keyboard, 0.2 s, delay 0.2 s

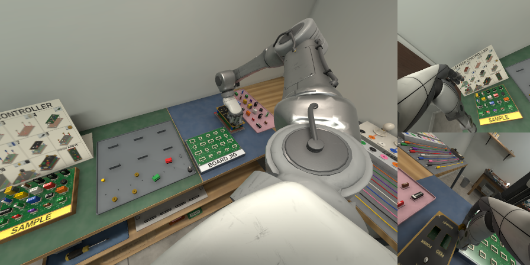R 189 562 572, 0 100 0, 47 0 -89, 5, tips 17 36 122, 18 66 123, 7 48 68, -11 47 60. L -599 220 108, 0 100 0, 63 0 -77, 104, tips 9 10 133, 25 -112 135, 6 -113 135, -11 -113 131. Base. Head -39 48. Camera 637, 0 75 66, 100 0 0

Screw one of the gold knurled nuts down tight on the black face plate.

R> f6 w1 q1 x4
